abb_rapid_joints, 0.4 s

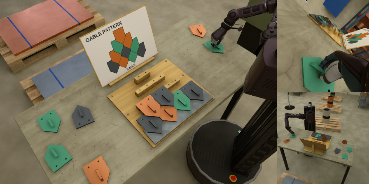R joints 70 105 -100 109 128 -44 -78, 289 -393 20, 0 0 -100, 56 83 0, 8, tips 13 30 103, 19 51 105, 5 51 104, -8 34 53, -18 33 48. Torso joints 627. Base. Camera 337 814 1055, 23 -54 -81, -93 -36 -2
MoveAbsJ [70.2,105.1,-100.5,108.8,127.6,-43.6,-78.5], vmax, fine, tool0;
g_MoveTo 8.1;
Set_thumb [12.8,30.1,103.1];
Set_index [19.2,50.8,104.6];
Set_middle [5.4,50.8,104.2];
Set_ring [-8.1,33.5,52.9];
Set_little [-17.5,33.2,47.8];
Set_torso [626.5];
Set_base [0.0,0.0,0.0];

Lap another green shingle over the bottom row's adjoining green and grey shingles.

MoveAbsJ [70.8,108.9,-92.2,112.0,125.8,-50.7,-72.1], vmax, fine, tool0;
g_MoveTo 0.0;
Set_thumb [13.9,41.9,99.0];
Set_index [18.3,45.4,102.4];
Set_middle [4.9,45.4,102.2];
Set_ring [-8.1,33.5,50.9];
Set_little [-17.7,33.3,45.2];
